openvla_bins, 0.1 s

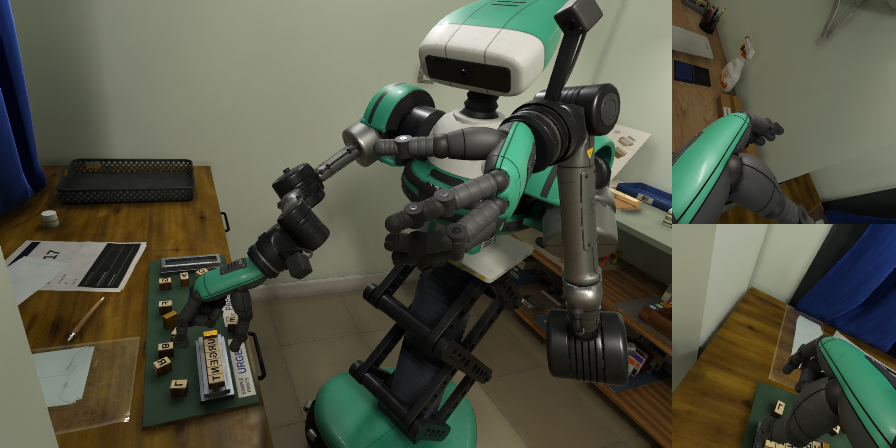R -187 176 604, -23 95 22, -94 -16 -31, 38, tips 15 11 124, 15 83 125, 6 44 75, -10 40 66, -21 39 60. L 48 -35 345, -99 12 9, -1 -66 75, 96, tips 15 12 123, 21 -106 124, 4 -106 125, -13 -107 122, -28 -104 102. Base. Camera 1364, 12 -89 -45

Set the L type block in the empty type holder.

118 134 139 137 131 134 100 128 128 128 128 128 128 128 128 128 128 128 128 128 128 128 128 128 128 128 128 128 255 128 128 128 128 128 128 128 128 128 128 128 128 128 128 128 128 128 128
